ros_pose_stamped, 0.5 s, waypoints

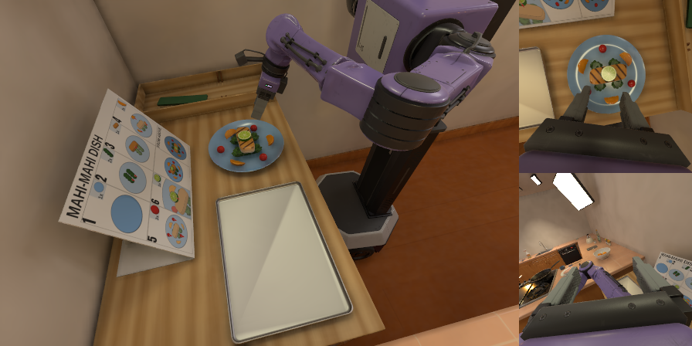R 371 78 554, 22 97 -7, 97 -23 -10, 94. L 480 97 172, 37 -8 -93, -23 -97 -1, 54. Camera 508 701 593, -1 -64 -77, -99 10 -7
right_pose: {position: {x: 0.3713, y: 0.0780, z: 0.5539}, orientation: {x: -0.594, y: -0.427, z: -0.511, w: 0.452}}
right_gripper: {position: 0.0940}
left_pose: {position: {x: 0.4801, y: 0.0971, z: 0.1721}, orientation: {x: 0.975, y: -0.114, z: 0.191, w: 0.019}}
left_gripper: {position: 0.0542}

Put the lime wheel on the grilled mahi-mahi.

finished: true
